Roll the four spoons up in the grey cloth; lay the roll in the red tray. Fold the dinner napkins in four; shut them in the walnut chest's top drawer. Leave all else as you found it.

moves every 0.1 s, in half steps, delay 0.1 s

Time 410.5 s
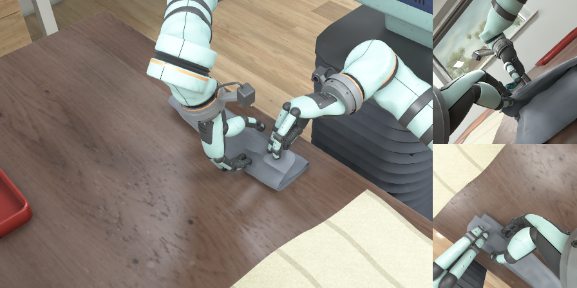C544 R505647400570557544456582464045t513511604i518567605m503568605e493607464 L514645394442572461555569547000t512469605i518460605m504460606e606650374

R514494514
R514494514502498500500
R510494515502496500500
R506492515502494500500e500506500
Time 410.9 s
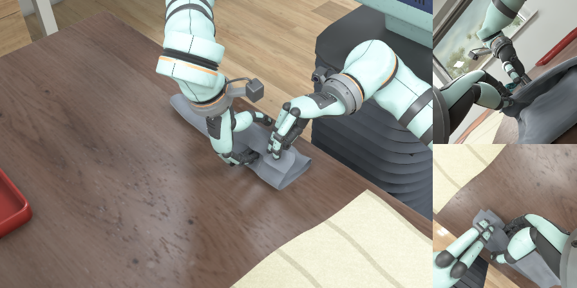C544 R508646402569556546457583464045t513511604i518567605m503568605e491608466 L514645394443572461555569547000t512469605i518460605m504460606e606650374

R504490514502492502500i500501500e504506501
R502490514500492502500e502500500
R504490516502492502500e500496500
R502492516502492502500
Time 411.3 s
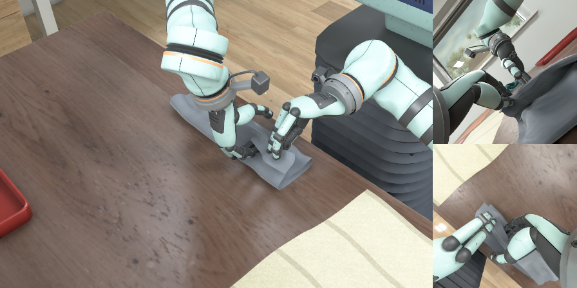C544 R509645405566556550458583462045t513510604i518568605m503568605e490608467 L514645394442572461555570547000t512469605i518460605m504460606e606650374

R498494514502492502500
R494494515502494502500
R494496515500494500500
R494496515500494500500
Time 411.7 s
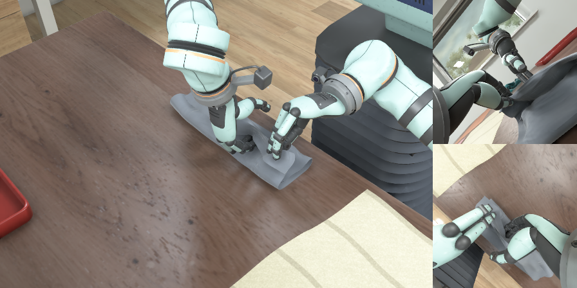C544 R508644408562556555459583462045t513510604i518568605m503568605e489607467 L514645394442572461555569547000t512469605i518460605m504460606e606650374

R492494515502494502500
R492494515502494502500
R492496515500494502500
R494496513500494502500
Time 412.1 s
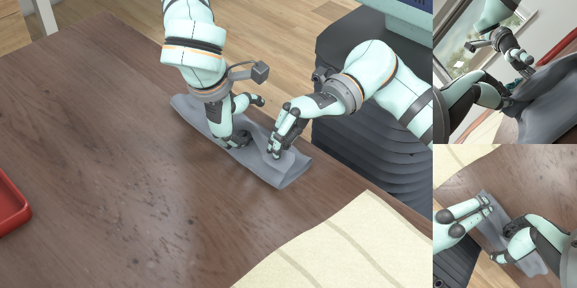C544 R506644411559556558461583461045t513510604i518568605m503568605e487606469 L514645394442572461555569547000t512469605i518460605m504460606e606650374

R495496509
R499496506500498500500
R501498504
hold
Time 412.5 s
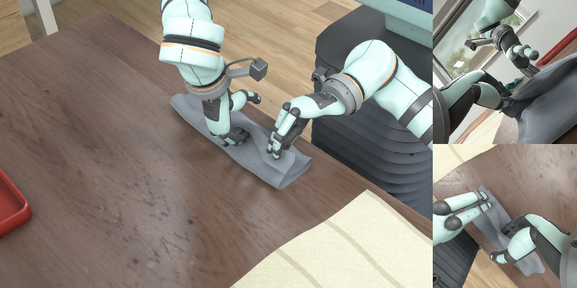C544 R505644412557556560461583460045t513510604i518568605m503568605e486606470 L514645394443572461555569547000t512469605i518460605m504460606e606650374

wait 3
R501496504
hold
hold
R503496506 L502498504
R505496507 L505498505500500498500
R505496509 L507500507502500498500
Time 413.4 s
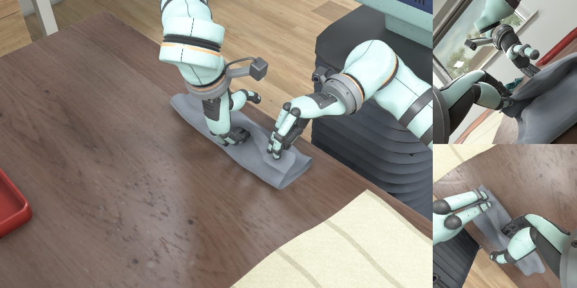C544 R505644412557556560461583460045t513510604i518568605m503568605e486606470 L514645394443572461555569547000t512469605i518460605m504460606e606650374

R507496511498500502500 L509502509502500498500
R510496513 L511504509501500496500
R508496513 L511504509503500496500
R506496511498500500500 L509502509e502498498
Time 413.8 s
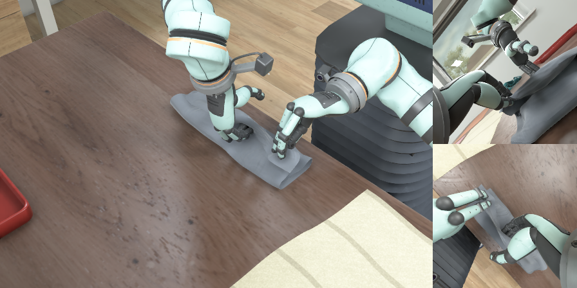C544 R506644414557557559460582459045t513510604i518568605m503568605e484606472 L516646395445574462557567548000t512469605i518460605m504460606e606651375

R507494511 L509502509502500498500
R507494511498500502500 L509502507502500498500
R507496511 L509502507502500498500
R504496514 L509502509502500498500
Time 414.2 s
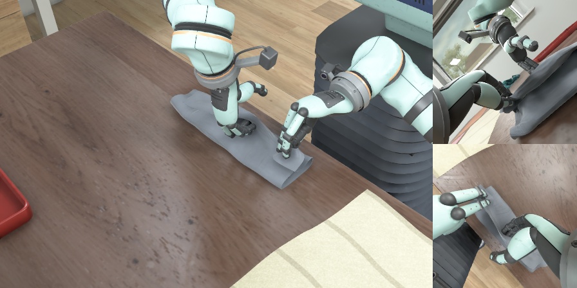C544 R508643416556558559459581458045t513510604i518568605m503568605e483606474 L518648397446575463558565549000t512469605i518460605m504460606e607652375

R500496516498498500500 L507504507502500498500
R498498516 L507504507502500498500
R498498516498498502500 L507502507502500498500
R498498516498498502500 L507502507502500498500
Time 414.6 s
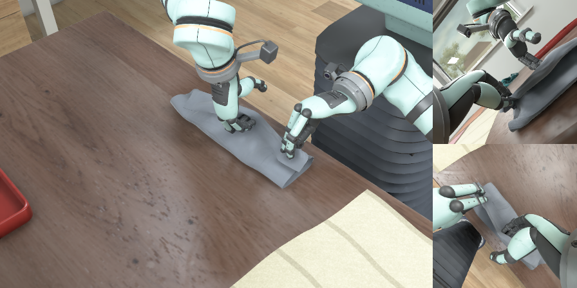C544 R508644419555559558459580457045t513510604i518568605m503568605e480607477 L520649398447577464559564550000t512469605i518460605m504460606e608653376

R496498517498498502500 L507502505
R496498517 L507502505502500498500
R496498517498498500500 L507502507
R494498517498498500500 L507502505
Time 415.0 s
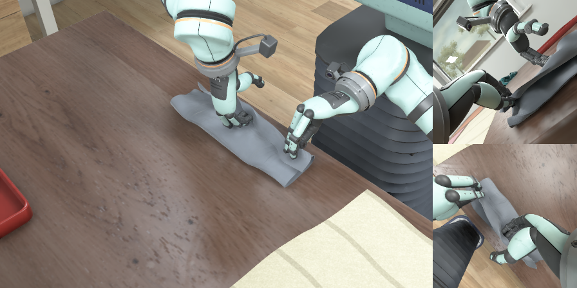C544 R507644422554561558459579455045t513510604i518568605m503568605e478607480 L521650399448578466560562551000t512469605i518460605m504460606e609654377

R492498515498498502500 L505500505
R490496515e495510511 L502500504
R488496518 L502500504
R488496518
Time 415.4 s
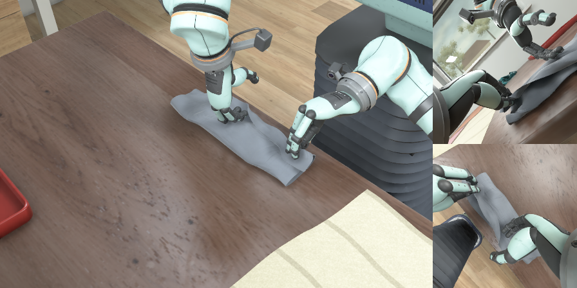C544 R505644425552562558458578454045t513510604i518568605m503568605e476608483 L522651399448578466560562551000t512469605i518460605m504460606e610655377

R490496515498500502500 L502498504
R488496516
R488496516 L502498504
R488496518498500500500 L502500504
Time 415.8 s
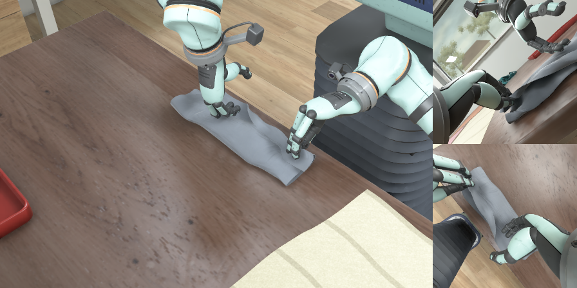C544 R502644429552563558458578453045t513510604i518568605m503568605e474608487 L522651400448578466560562551000t512469605i518460605m504460606e610655378

R488496518
R488496516498500502500 L502498502
R490496515
R490498517 L502498502
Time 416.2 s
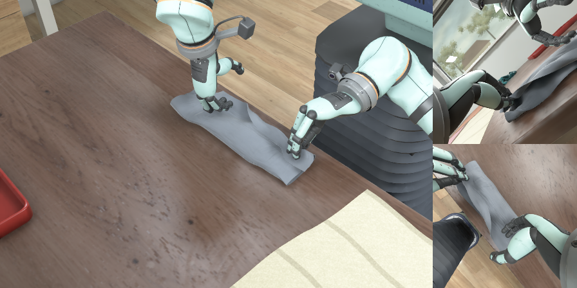C544 R499644432551564557457576452045t513510604i518568605m503568605e472608491 L522652400448578466560562551000t512469605i518460605m504460606e610655378

R488498518
R488496516498500502500
R490496515
R490498517
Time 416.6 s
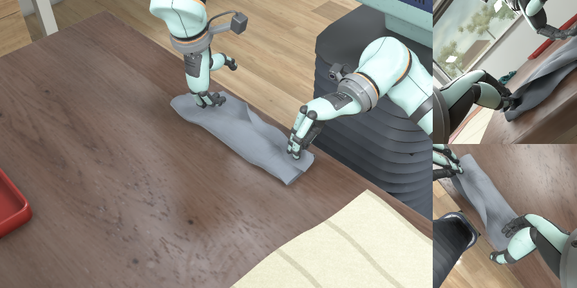C544 R496644435551565556456576452045t513510604i518568605m503568605e471608494 L522652400448578466560562551000t512469605i518460605m504460606e610655378

R490498517498500500500e496512513
R490496515
R490496515498498502500
R492496513
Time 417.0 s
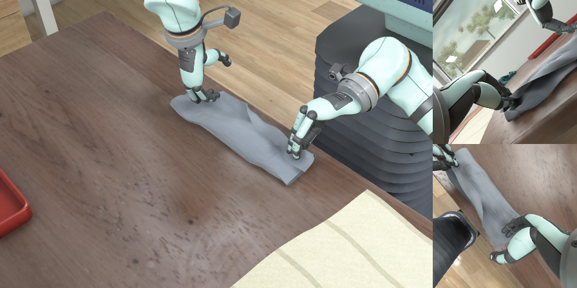C544 R493644439550566556456575451045t513510604i518568605m503568605e469609498 L522652400448578466560562551000t512469605i518460605m504460606e610655378

R493498511
hold
hold
R502496502
hold
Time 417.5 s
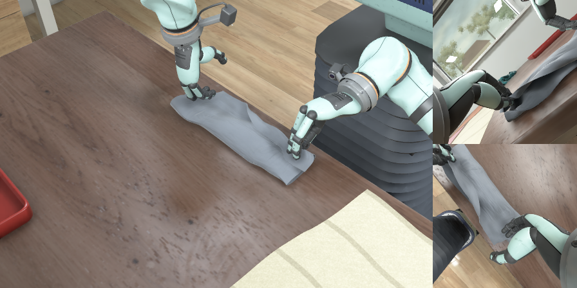C544 R492644440549567556456574450045t513510604i518568605m503568605e469609500 L522652400448578466560562551000t512469605i518460605m504460606e610655378

hold
hold
hold
R502498500
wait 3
Lt503483493i498510495m500504497
L502496502t502494497i499499499m499496499
Lt501506499i500486501m499486500
